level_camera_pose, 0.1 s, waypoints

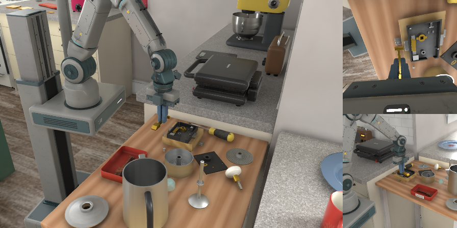R -18 562 960, 0 100 0, 87 0 -49, 5. Base. Camera 1493, 1 49 87, 100 -3 0
R496641490500600500587500451005 B500500500

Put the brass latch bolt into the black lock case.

R514642487500600500590500457000
